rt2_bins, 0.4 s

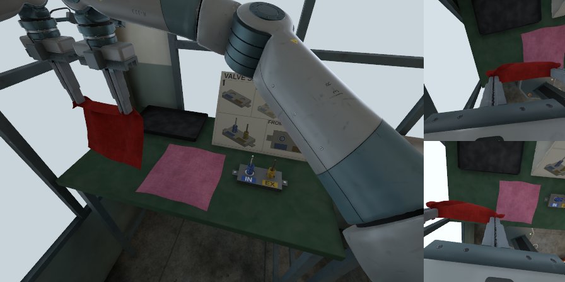R 629 117 266, 1 -1 -100, -53 -85 0, 3. L 721 263 266, 0 0 -100, -53 -85 0, 2. Base. Head -13 41. Camera 136 -15 534, 74 -17 -65, -23 -97 0

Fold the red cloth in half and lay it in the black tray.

0 129 127 128 128 129 128 246 129 127 128 128 128 128 254 172 103 118 128 128
